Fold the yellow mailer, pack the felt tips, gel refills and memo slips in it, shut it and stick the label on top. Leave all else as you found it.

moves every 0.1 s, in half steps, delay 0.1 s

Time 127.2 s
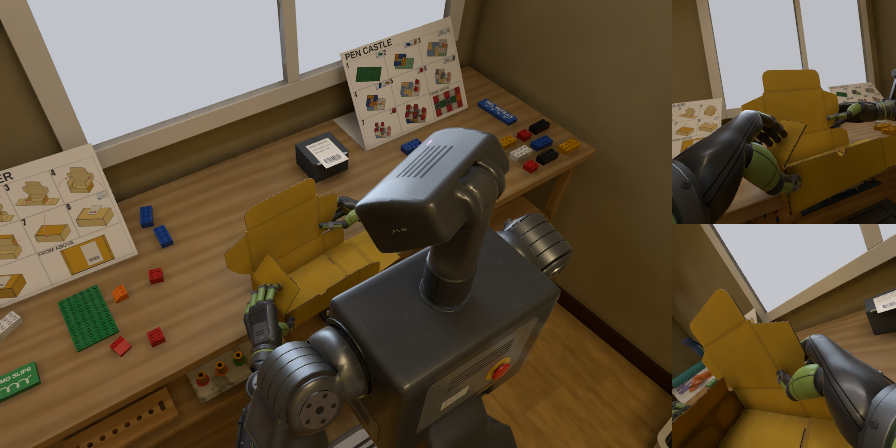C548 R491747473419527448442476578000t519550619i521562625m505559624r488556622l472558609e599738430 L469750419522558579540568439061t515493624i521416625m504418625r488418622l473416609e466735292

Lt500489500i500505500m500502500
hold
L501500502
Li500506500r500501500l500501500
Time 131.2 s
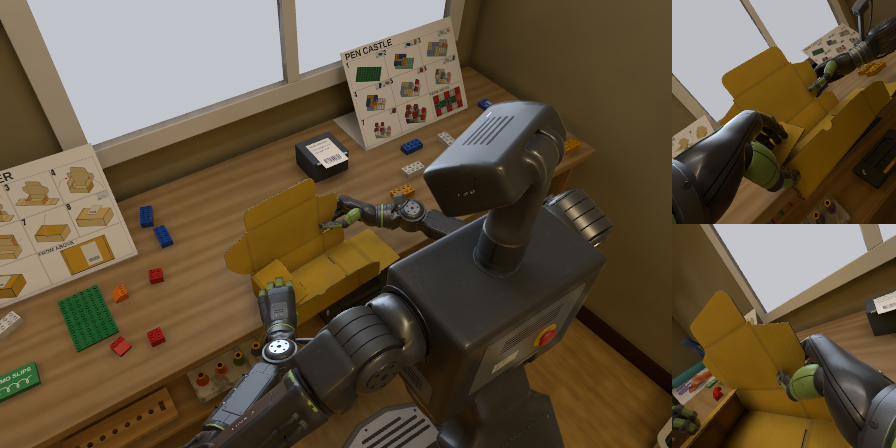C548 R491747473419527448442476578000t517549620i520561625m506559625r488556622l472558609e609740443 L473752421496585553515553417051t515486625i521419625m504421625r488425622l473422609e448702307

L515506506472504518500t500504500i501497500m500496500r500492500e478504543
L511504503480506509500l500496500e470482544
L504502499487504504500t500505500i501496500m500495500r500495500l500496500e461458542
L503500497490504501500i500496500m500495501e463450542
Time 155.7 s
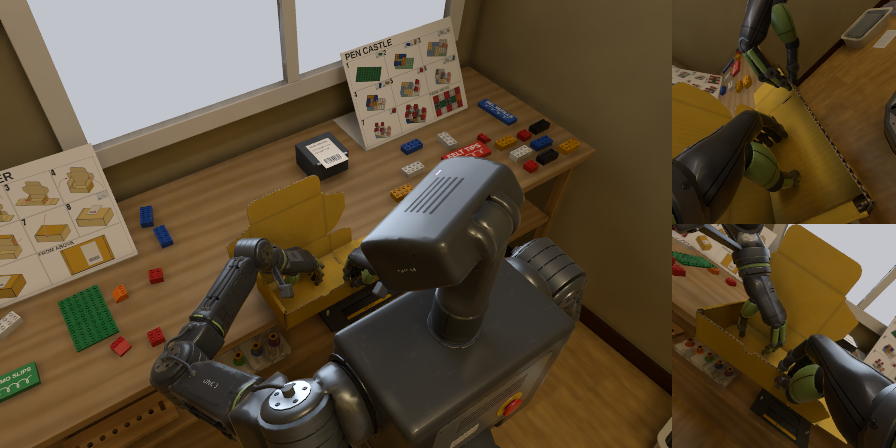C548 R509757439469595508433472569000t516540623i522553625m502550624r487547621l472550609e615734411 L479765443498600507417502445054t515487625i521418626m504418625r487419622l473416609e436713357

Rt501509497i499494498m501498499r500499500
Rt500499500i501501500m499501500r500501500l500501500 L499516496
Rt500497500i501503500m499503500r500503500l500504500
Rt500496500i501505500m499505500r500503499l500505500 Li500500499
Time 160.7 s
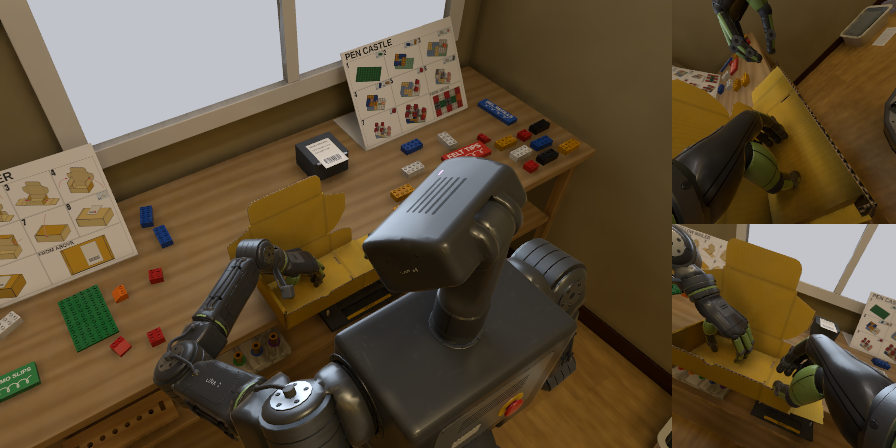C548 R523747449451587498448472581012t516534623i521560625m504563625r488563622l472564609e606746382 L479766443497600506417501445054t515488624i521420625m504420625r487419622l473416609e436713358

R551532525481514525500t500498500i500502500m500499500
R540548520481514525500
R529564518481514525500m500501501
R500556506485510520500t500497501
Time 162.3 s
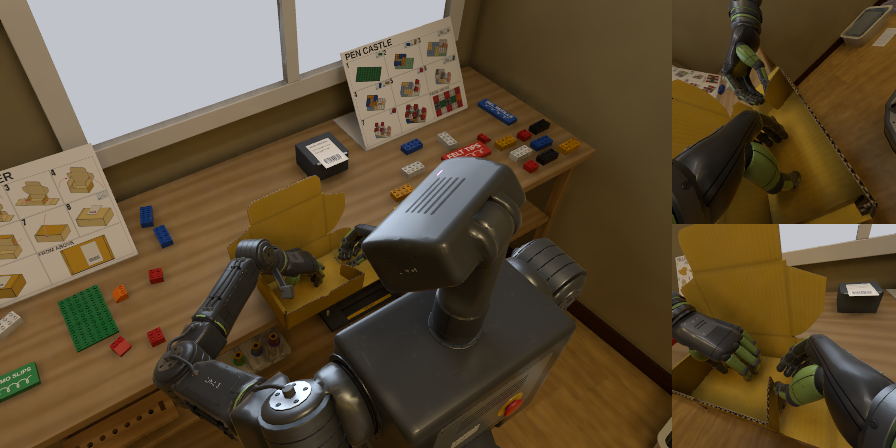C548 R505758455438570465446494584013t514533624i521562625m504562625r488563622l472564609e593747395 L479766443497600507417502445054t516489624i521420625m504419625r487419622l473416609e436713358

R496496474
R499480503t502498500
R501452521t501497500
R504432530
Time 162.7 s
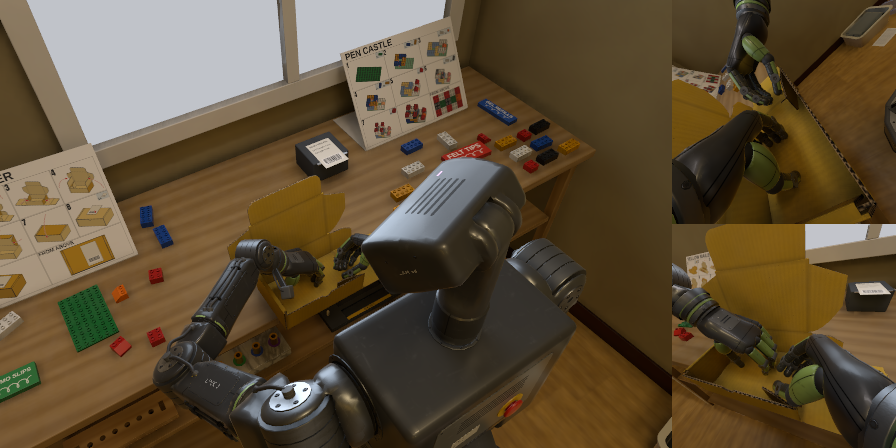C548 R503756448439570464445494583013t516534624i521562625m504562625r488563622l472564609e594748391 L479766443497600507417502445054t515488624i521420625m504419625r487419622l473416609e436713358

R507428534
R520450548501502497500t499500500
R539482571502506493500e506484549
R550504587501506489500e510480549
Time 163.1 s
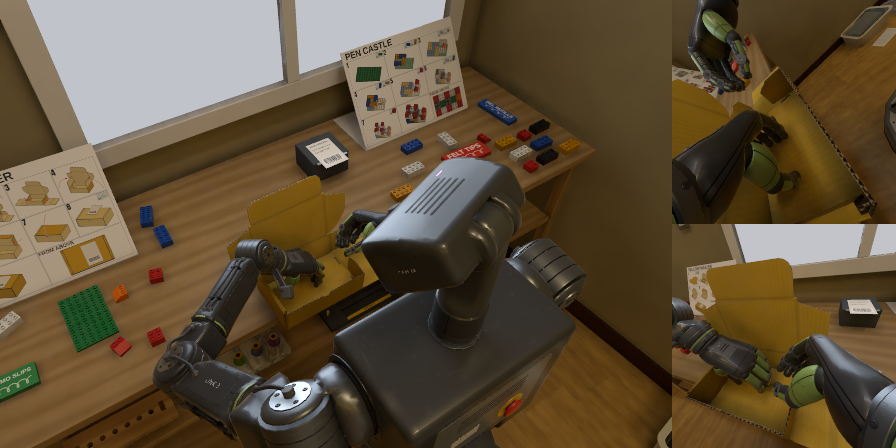C548 R506743456439571465445494583016t516531624i521562625m504562625r488563622l472564609e592745402 L479766443497600507417502445054t515488624i521420625m504419625r487419622l473416609e436713358

R549512591501504491500
R537524591502500493500
R521542588500498494500
R501560578498498494500
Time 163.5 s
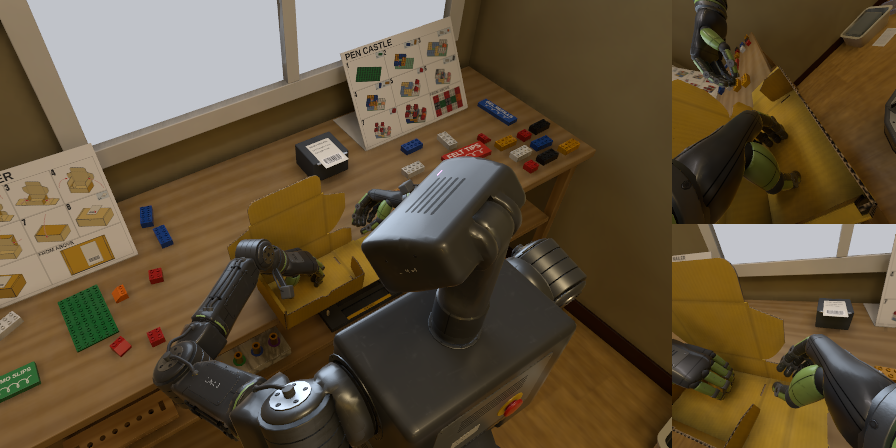C548 R515746476443575467447497585015t515532624i521562625m504562625r488563622l472564609e594741413 L479766443497600507417502445054t516488624i521420625m504419625r487419622l473416609e436713358

R483576563499496496500
R467562528
R457528485
R473504452501502502500
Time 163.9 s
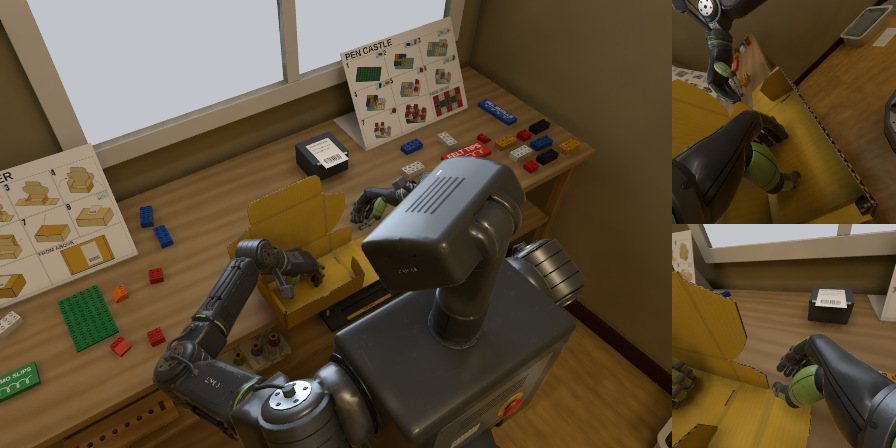C548 R513760489446576464444500583015t515532624i521562625m504562625r488563622l472564609e588737421 L479766443497600507417501445054t516489624i521421625m504419625r487419622l473416609e436713358

R507498439496504508500
R520496434493508511500
R511494431490508514500i500499500
R490494432492510513500
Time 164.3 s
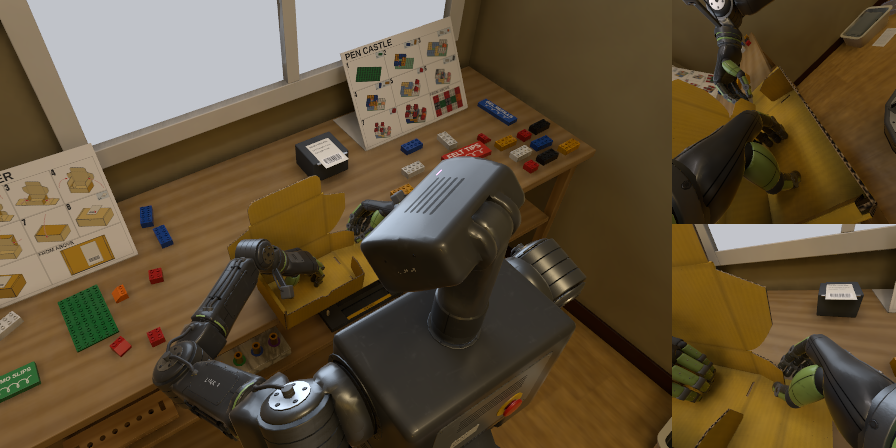C548 R512760477441573465447499585016t515532624i521563625m504562625r488563622l472564609e591742411 L479766443497600507417501445054t516489624i521420625m504419625r487419622l473416609e436713358

R468494437495512510500e485524435
R451494449497518503500e477520444
R441496463498526501500e480514458
R436496479500532500500e476508472
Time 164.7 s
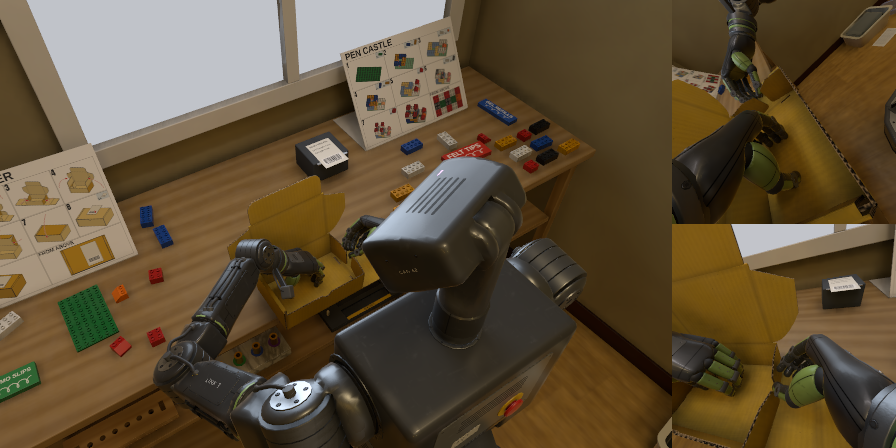C548 R506759465433567468457499590014t515532624i521561625m504562625r488563622l472564609e590747397 L479766443497600507417502445054t515489624i521420625m504419625r487419622l473416609e436713358

R433496495500534500500e463506483
R451496504500526500500e466504492
R478498503i501501501
R502480499500498500500e516496516
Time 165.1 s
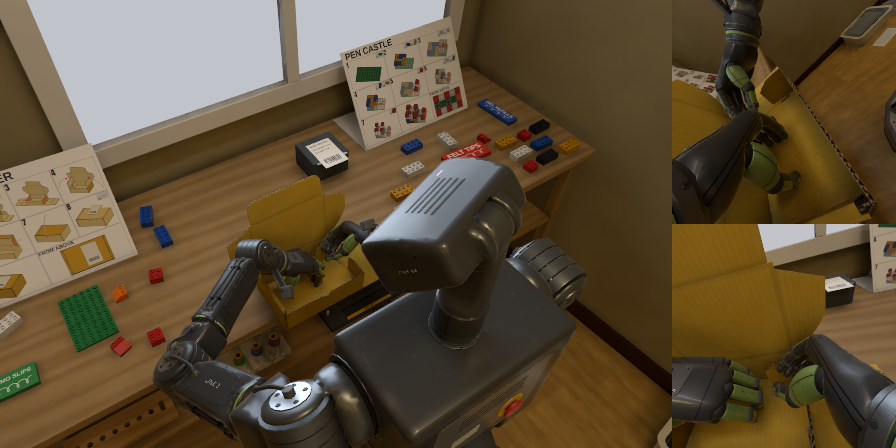C548 R494759463427567484478499597014t515532624i521561625m504561625r488563622l472564609e584749393 L479766443497600507417502445054t515488624i521420625m504419625r487419622l473416609e436713358

R520450496501492502500m500502500e542488539
R532430494500492500500e545486540
R535428492i499501499
R528448495500498500500
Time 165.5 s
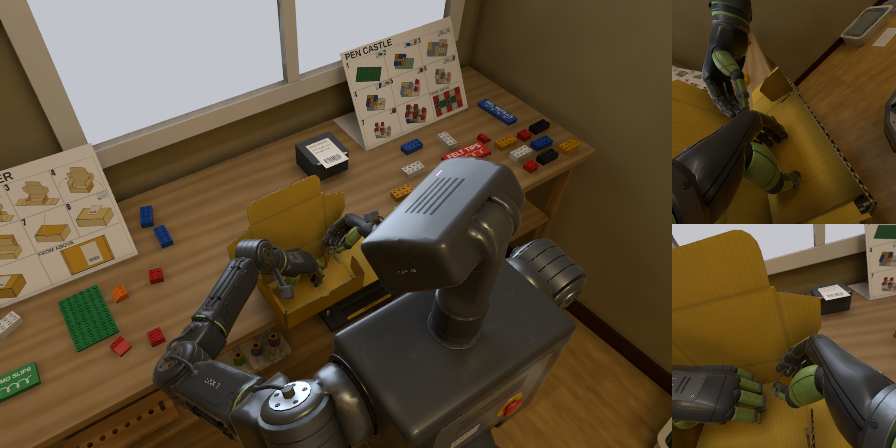C548 R497750462428567482475499597015t515532624i522561626m504562625r488563622l472564609e590747399 L479766443497600507417501445054t516488624i521420625m504419625r487419622l473416609e436713358

R512476498
hold
hold
R500500500
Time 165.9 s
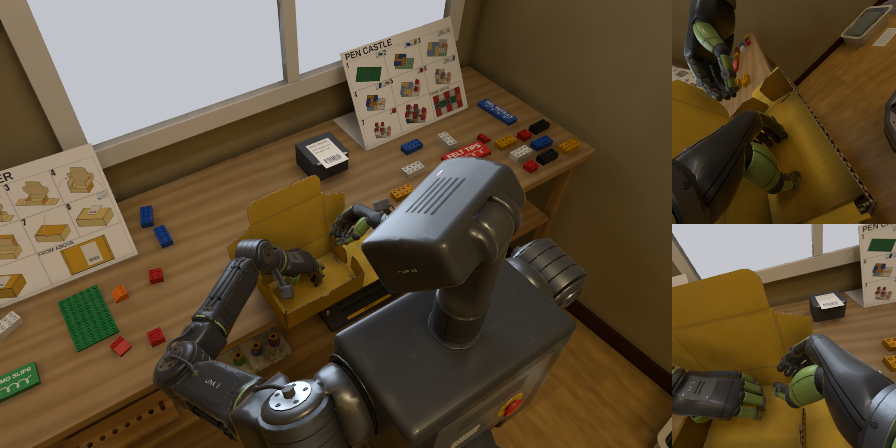C548 R500743462428567481474499597015t515532624i521562625m504562625r488563622l472564609e592746401 L479766443497600507417502445054t515488624i521420625m504419625r487419622l473416609e436713358

hold
hold
R535506503489496497500t500488500i500512500m500512500r500511500l500511500
R570512506477492493500t500485500i500515500m500515500l499515500
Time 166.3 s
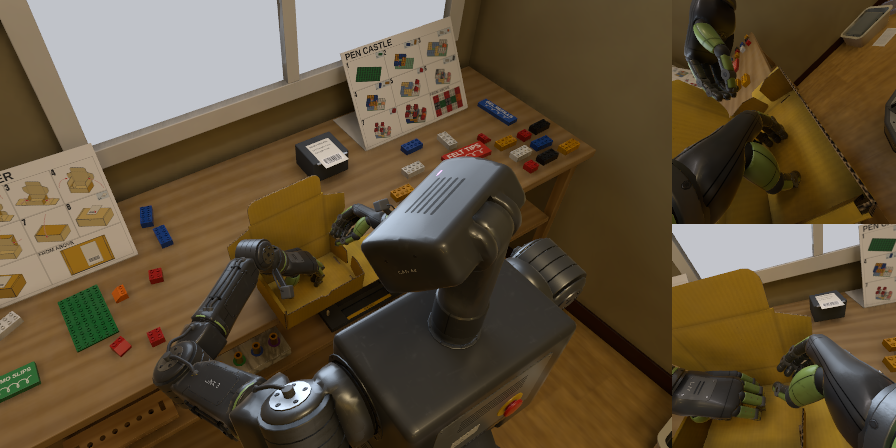C548 R501743462428566480474500596016t515532624i521562625m504563625r488563622l472565609e592746401 L479766443497600507417502445054t516488624i521420625m504419625r487419622l473416609e436713358

R585514509472490492500m500512500r500511500l500512500
R585516508472490492500t500494500r500507500l500506500
R585516508472490492500r500504500
R582514506472490492500
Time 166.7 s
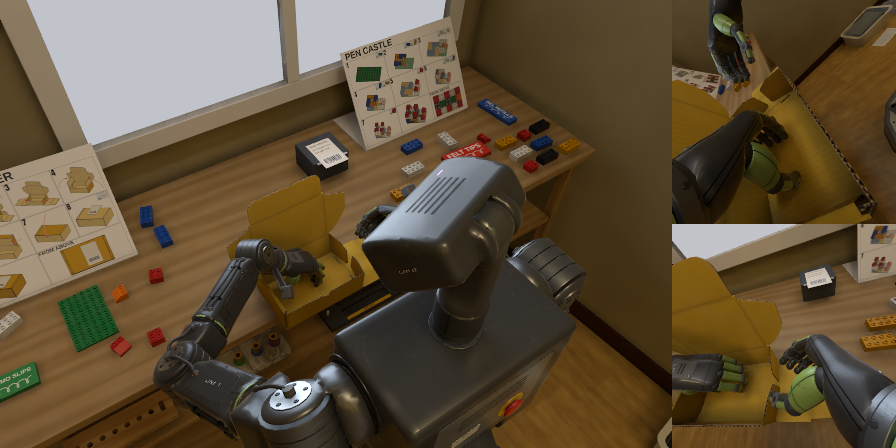C548 R519747463433564462468521592044t515517624i521577625m504577625r488576622l472579610e604741405 L479766443497600507417501445054t515489624i521420625m504419625r487419622l473416609e436713358

R580514507472490492500
R580516507475490494500t500494500i500506500m500506500r500506500l500506500
R571528506489500506500t500490500i500510500m500510500r500510500l500510500
R563542500507512521500
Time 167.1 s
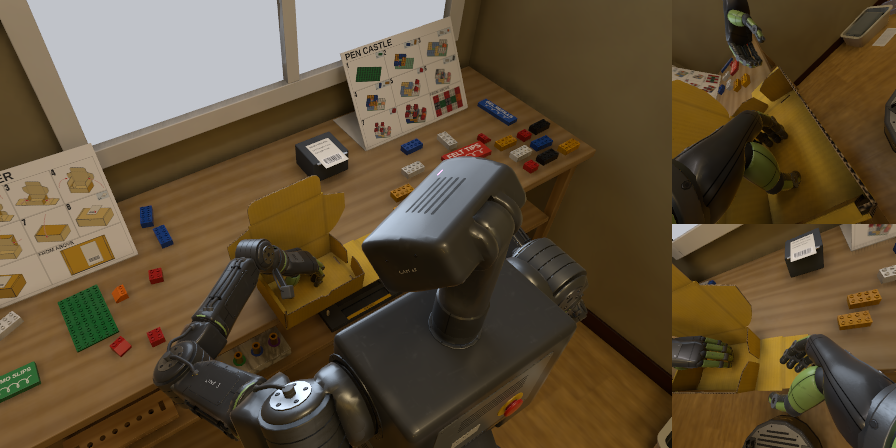C548 R537750464439558447464539585051t515514624i521580625m504580625r488580622l472583610e615736409 L479766443497600507417501445054t516489624i521420625m504419625r487419622l473416609e436713358

R567550486516518528500
R577550477516518528500e508524386
R571552472515516531500l501500500
R554552473515514531500
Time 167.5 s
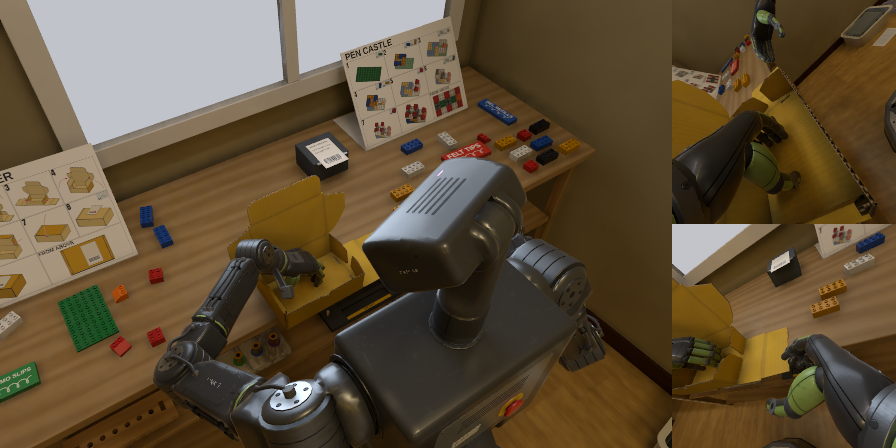C548 R552760461422548461468523592065t515507624i521587625m504587625r488587622l472589609e619740389 L479766443497600507417502445054t515489624i521420625m504419625r487419622l473416609e436713358

R529552480513514532500
R504552488513512534500
R474552498513510534500
R449546504513508532500e447518505
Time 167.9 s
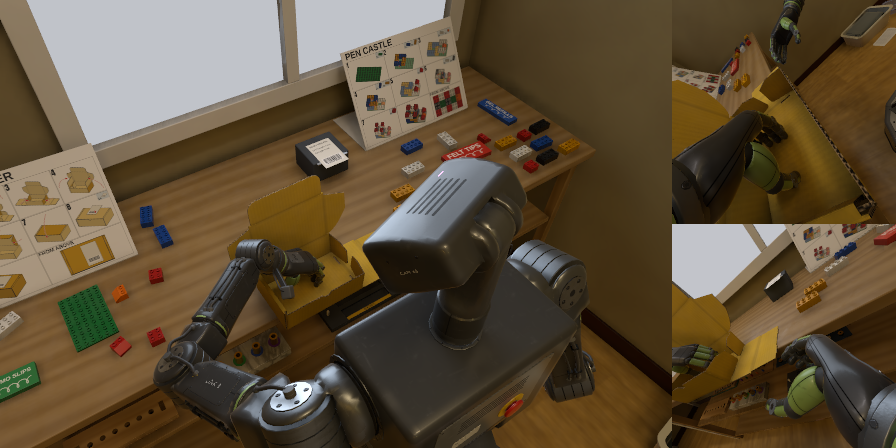C548 R556771458409530473474506596065t515507624i521587625m504587625r488587622l473589609e611744375 L479766443497600507417502445054t515489624i521420625m504419625r487419622l473416609e436713358

R434528503506506519500e477506508
R435506496e503498501
R456476494e515496493
R479452494e522494489
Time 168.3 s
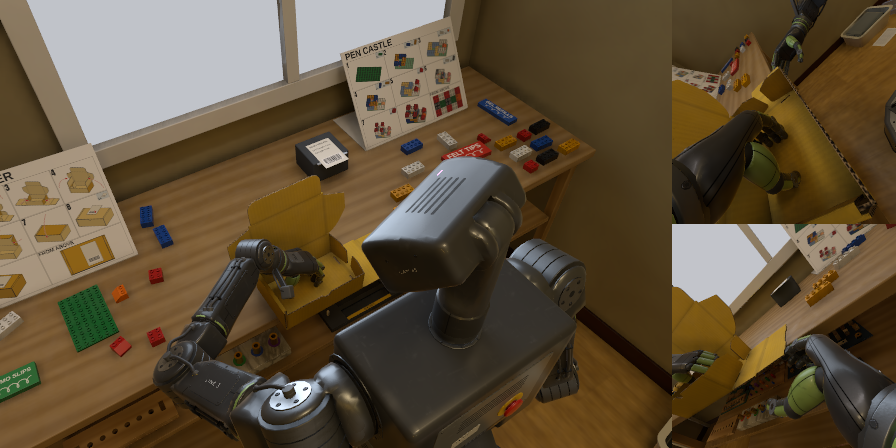C548 R543775458405520477476499597065t515507624i521587625m504587625r488587622l473589609e605746375 L479766443497600507417502445054t515488624i521420625m504419625r487419622l473416609e436713358

R488438496e523492488
R489434493i501500501e522490489
R485438492503498503500e515494493
R480446490505496509500t500501500i501499501m500499500r500499500
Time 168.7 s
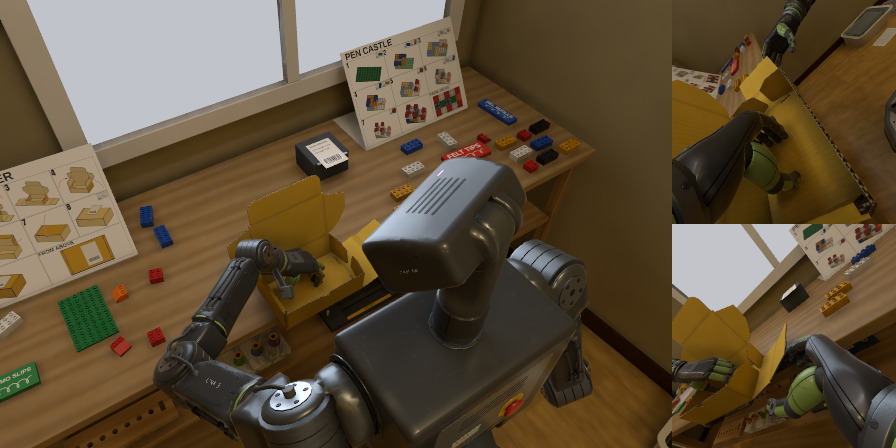C548 R541763457405521477477499597065t515507624i521587625m504587625r488587622l473589609e609745373 L479766443497600507417502445054t515488624i521420625m504419625r487419622l473416609e436713358

R478462491509490516500
R477474493514484523500t500502500i500501500m500500501l500499500
R478482497519484525500t500506500i500499500m500499500e471510527
R478484497520484521500t500501500i500499499
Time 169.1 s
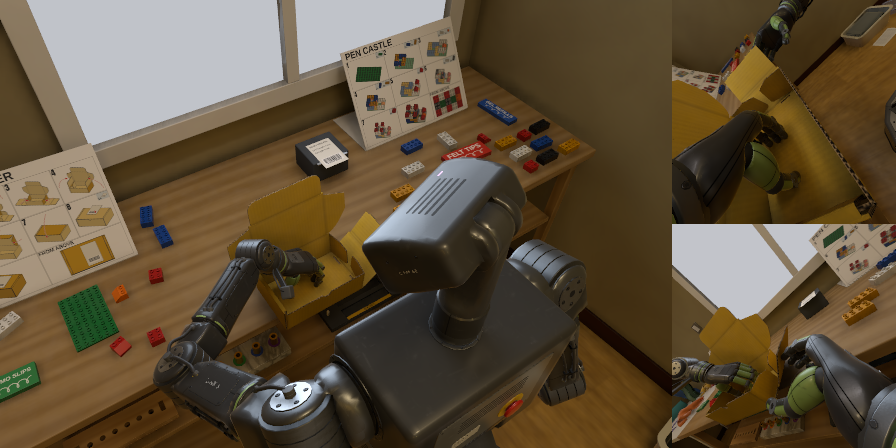C548 R536755455405510471470488594063t515508624i521586626m504586626r488586622l473588609e607746374 L479766443497600507417502445054t515488624i521420625m504419625r487419622l473416609e436713358

R477486495523484505500t500499500
R475488496527484491500t500497500m500501500
R475490496528484484500m500501500
R478490497530484484500
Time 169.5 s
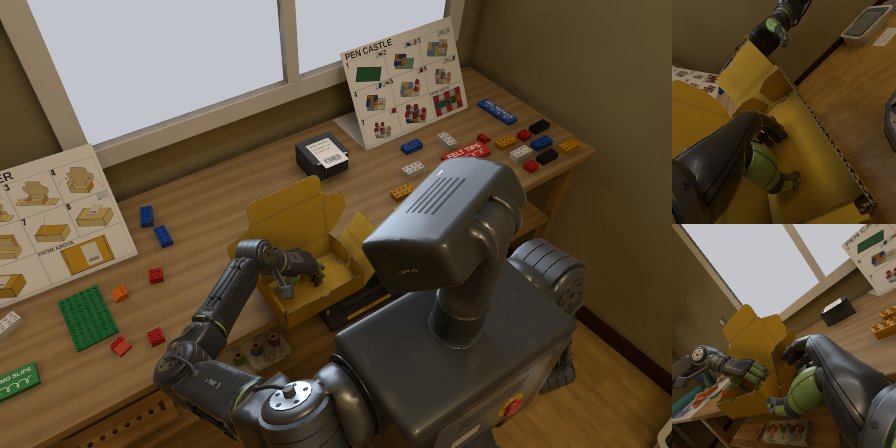C548 R532752454409515462459471587062t515509624i521585625m504586625r488586622l473588609e604747380 L479766443497600507417502445054t515488624i521420625m504419625r487419622l473416609e436713358

R477490495530486484500i501501500
R475492496528484484500t500499500r500501500l500501500
R473492496527480485500
R476492497524478484500t500499500i500502501m500501500
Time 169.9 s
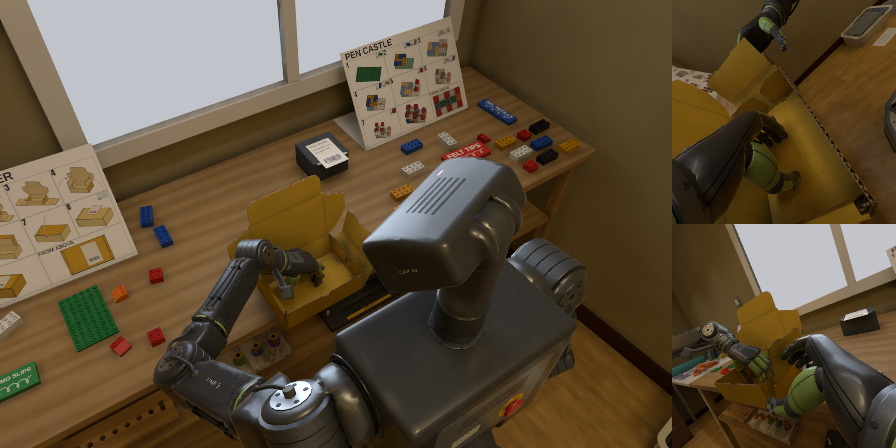C548 R527751453417534456445459573063t515508624i521586625m504586625r488587622l473589609e605746387 L479766443497600507417502445054t515488624i521420625m504419625r487419622l473416609e436713358

R476494497524478484500
R476494497525478485500
R477494501527480491500
R480494503528480495500t500501500i500502500r500499500l500499500
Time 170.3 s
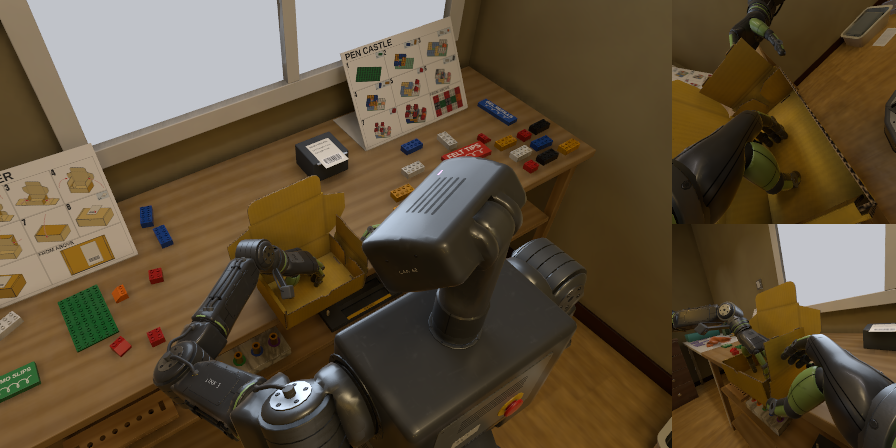C548 R523751453429551451430454555065t515507624i521587626m504587625r488587622l473589609e606744397 L479766443497600507417502445054t515489624i521420625m504419625r487419622l473416609e436713358

R482494504530480496500t500506500i499500500m500499500
R485494507531482498500t501510500i500497500m500497500r500498500l500499500
R485494507530482503500t501515499i500494500m500496500r500499500
R485494505531482504500t501509500m500496500r500498500l500499500
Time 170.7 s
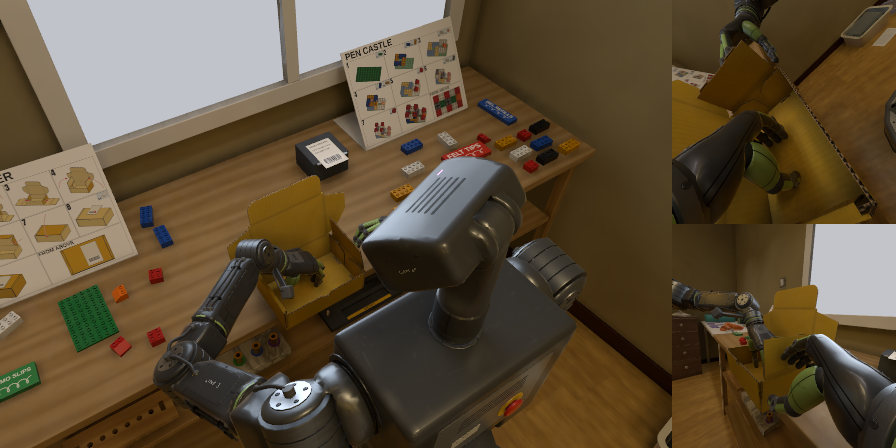C548 R520750454437563455423445533056t515514624i521585626m504585625r488586622l473588609e603742405 L479766443497600507417501445054t515489624i521420625m504419625r487419622l473416609e436713358

R484496503531482504500t499493500i500499499m500499500r500499500l500499500
R484496501530480507500r500498500l500498500
R483498499528480509500t499491500r500499500
R480498498528480509500t500498500m500499500r500498500
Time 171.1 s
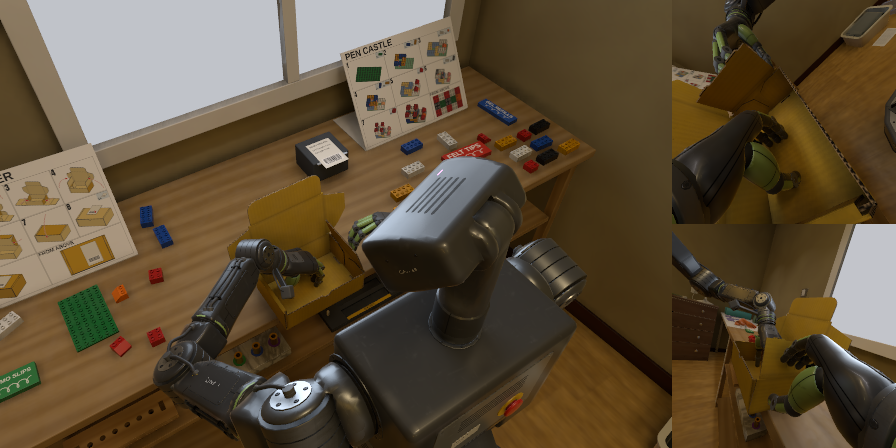C548 R517750455439569460423437508055t515512624i521581625m504583625r488584622l473586609e599741410 L479766443497600507417501445054t515489624i521420625m504419625r487419622l473416609e436713358

R480498498527478506500m500499500r500499500l500499500
R476500497527476504500i501503501r500499500
R473502496524474503500m500499500
R473504494523472501500t500501500i500502501r500499500l500499500
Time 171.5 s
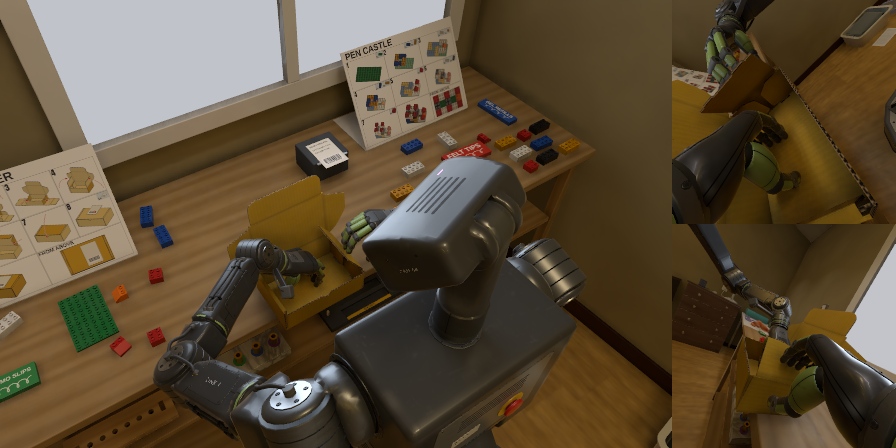C548 R513750456442574465427434482055t515511624i521580625m504582625r488583622l473585609e594739416 L479766443497600507417501445054t515489624i521421625m504419625r487419622l473416609e436713358

R475506494521474493500m500499500
R475508494518476485500i500501500r500498500l500499500
R477510493516478478500t501506500i500497500m500499500
R479510494515480476500t500501500i500499500
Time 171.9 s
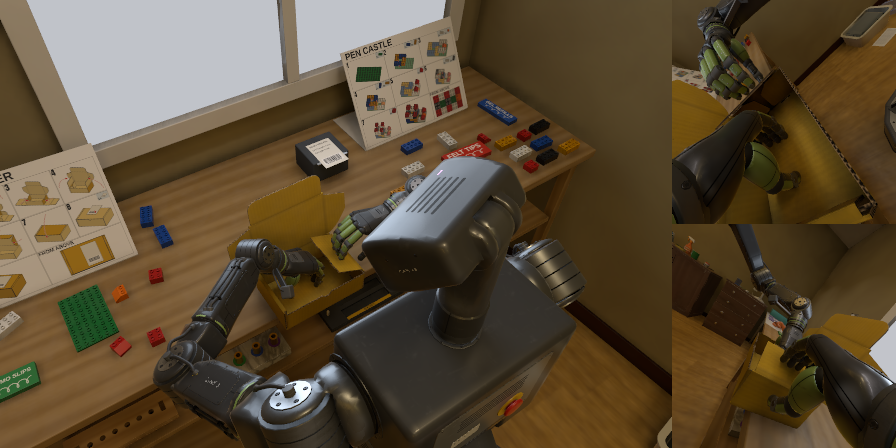C548 R508752455454582466429443459054t515512624i521581626m504580625r488582622l473583609e588735424 L479766443497600507417501445054t516489624i521420625m504419625r487419622l473416609e436713358

R488508496509488484500m500501501
R495502497504496494500
hold
hold
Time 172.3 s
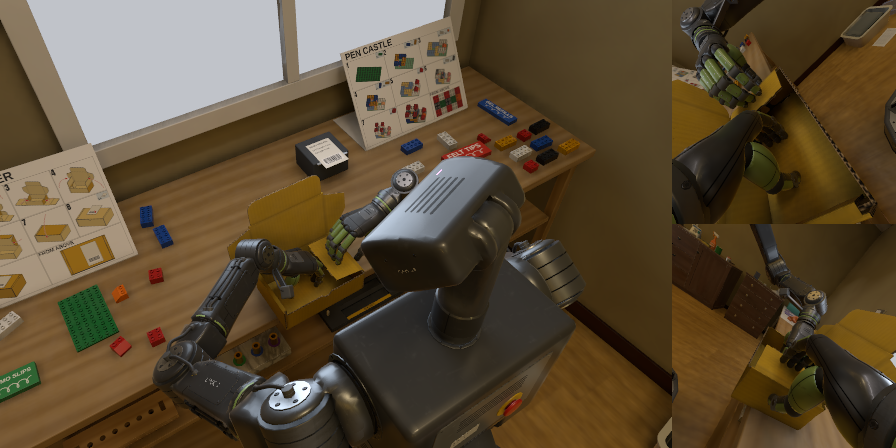C548 R507754455464588468427452451052t515513624i521580626m504580625r488581622l473583609e585732428 L479766443497600507417501445054t516488624i521420625m504419625r487419622l473416609e436713358

hold
R499508496514506497500t500503500i500498500m500499500r500498500l500497500
R496516495527510493500t501510499i500494499m500497499r500495500l500495500
R497520497527508491500t502522496i500488498m500494499
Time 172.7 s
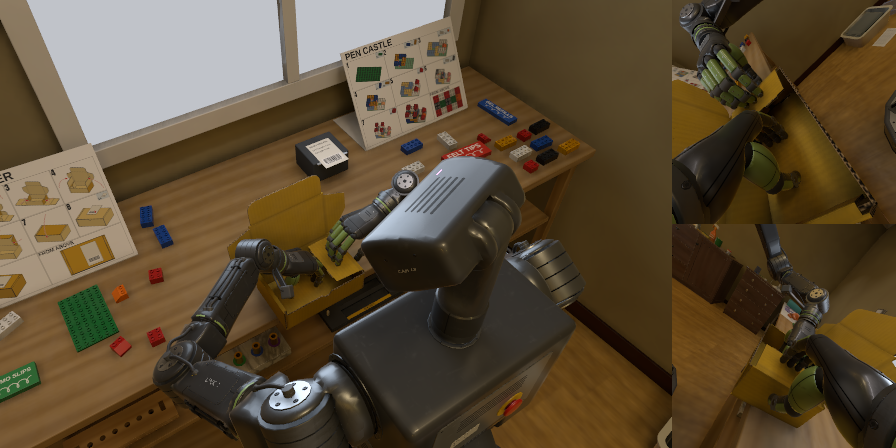C548 R506755455464590475426456450050t515515624i521579626m504580625r488580622l473581609e586733427 L479766443497600507417501445054t516488624i521420625m504419625r487419622l473416609e436713358

R500526500520504489500t502525495i500486498m500492499r500495500l500495500
R501530502513502489500t502524494i499484498m500491499r500496500l500496500
R501534502511502488500t501517496i499486498m500492499
R497530499508502487500t501509498i499489498m500494499r500494500l500495500
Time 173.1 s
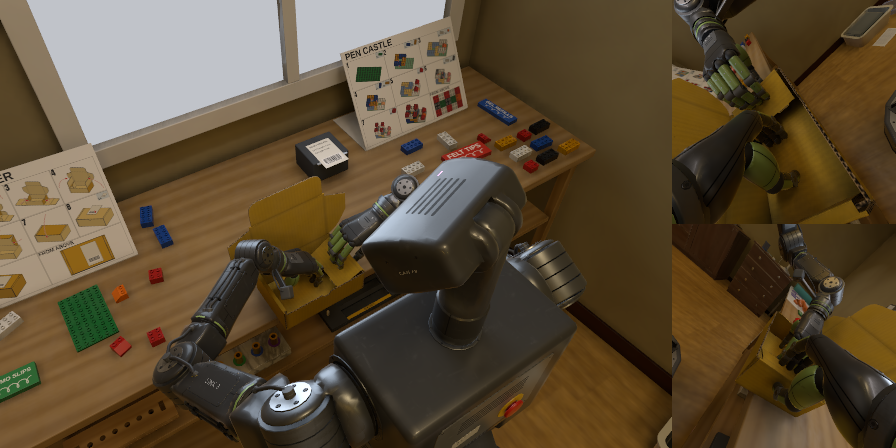C548 R507758455470594488422468447025t516532621i521572625m504573624r488574622l473576609e589734426 L479766443497600507417502444053t515488624i521420625m504420625r487419622l473416609e436713358

R494526496509500484500i500490498m500497500
R492522494514500478500t501509499i500491499m500495500r500494500l500494500
R492520494518500473500t501512497i500492499m500496500
R492514496516500473500t501511497m500496500r500497500l500496500
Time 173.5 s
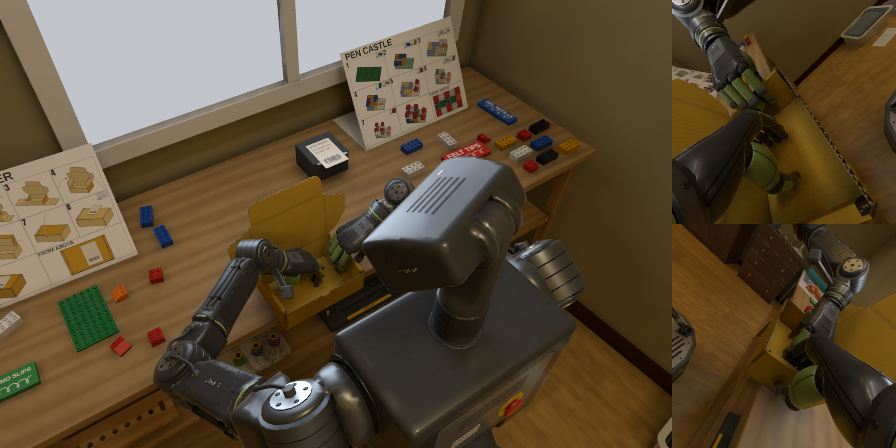C548 R507763456483598497418484445017t516534622i521565624m504567624r488567622l473570609e589733426 L479766443497600507417501445054t515489624i521421625m504419625r487419622l473416609e436713358

R495514497514500478500t500510497i500495499r500497500l500497500
R497512499508500487500t500509498
R501510502t500513497i500493499r500497499
R503508503t501520493i499490497m500496499r500496499
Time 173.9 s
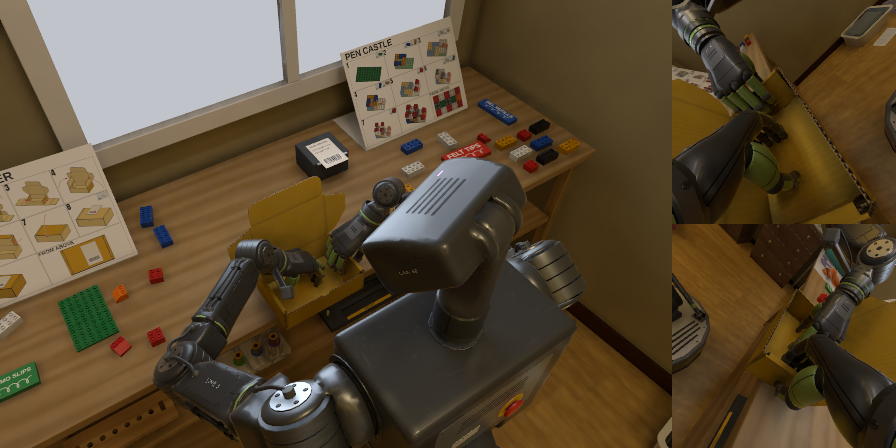C548 R507763456495600505417499444018t516533622i521565624m504566624r488565622l473566609e587731429 L479766443497600507417502445054t515488624i521420625m504419625r487419622l473416609e436713358

R506508504t501521492i499489497
R505506503t502523491i499486497m500494499l500497500
R506504504t502523490i500486496m500493498r500496499
R508504506t502524490i500484496m500492498l500497500
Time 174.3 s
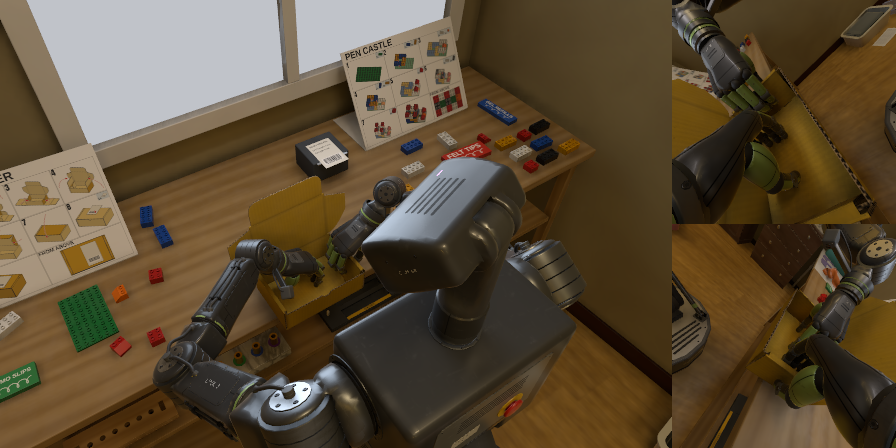C548 R508763456495600505417498444015t516535622i521565625m504566624r488565622l473565609e587731429 L479766443497600507417502445054t515488624i521420625m504419625r487419622l473416609e436713358

R508502506t502525489i500482494m500491497r500495498l500498500
Rt502525489i499482494m500490497
Rt502526488i499481494m500489497r501494498l500498500
Rt502527487i499482494r501496499
